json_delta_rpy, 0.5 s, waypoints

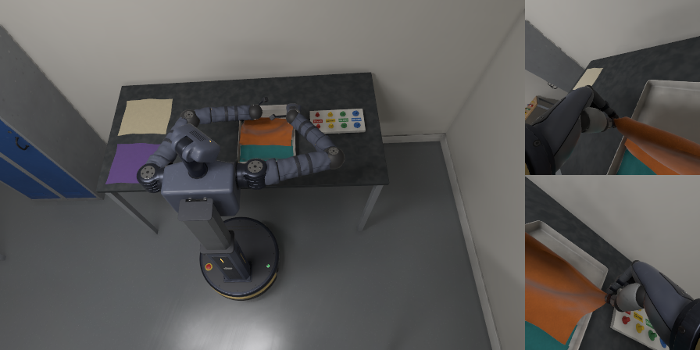R 530 -375 159, 14 0 -99, 99 -1 14, 0, tips 15 38 125, 17 52 126, 7 45 62, -10 43 56, -22 42 51. L 530 -116 164, 8 10 -99, -63 -77 -13, 0, tips 8 -41 125, 17 -50 125, 6 -45 63, -10 -43 56, -22 -42 51. Base. Camera -626 -380 1734, 46 9 -88, 1 -100 -9

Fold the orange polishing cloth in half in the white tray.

{"right": {"position": {"x": 41.4, "y": 0.3, "z": -35.9}, "rotation": {"roll": -1.3, "pitch": -4.5, "yaw": -0.4}, "thumb": {"thumb_x": 2.4, "thumb_y": 24.0, "thumb_z": -9.4}, "index": {"index_x": 3.1, "index_y": -22.6, "index_z": -10.0}, "middle": {"middle_x": 0.0, "middle_y": 0.0, "middle_z": -0.1}, "ring": {"ring_x": -0.3, "ring_y": -0.2, "ring_z": -0.3}, "little": {"little_x": 0.4, "little_y": 0.0, "little_z": 0.0}}, "left": {"position": {"x": 41.8, "y": -0.1, "z": -38.0}, "rotation": {"roll": 3.6, "pitch": -3.2, "yaw": -8.3}, "thumb": {"thumb_x": 9.1, "thumb_y": -25.6, "thumb_z": -9.1}, "index": {"index_x": 4.4, "index_y": 22.6, "index_z": -9.8}, "middle": {"middle_x": 0.0, "middle_y": 0.1, "middle_z": 0.4}, "ring": {"ring_x": -0.5, "ring_y": -0.4, "ring_z": -0.5}, "little": {"little_x": 0.4, "little_y": 0.1, "little_z": 0.0}}}
